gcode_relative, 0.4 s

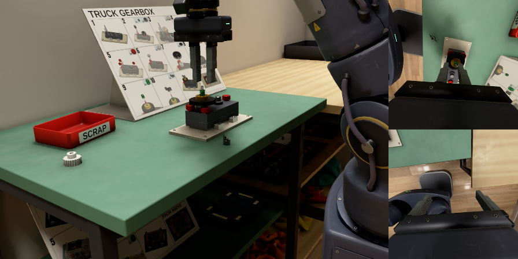R 267 -276 217, 0 0 -100, 0 -100 0, 110. L 460 69 122, -1 0 -100, 99 13 -1, 23. Camera -22 703 263, 60 -74 -31, -78 -62 -3

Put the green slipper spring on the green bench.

T1 G91 G1 X-0.1 Y0.0 Z0.0
T2 G91 G1 X4.6 Y-1.5 Z-24.0 A0.1 B-0.1 C-3.4 S22.9
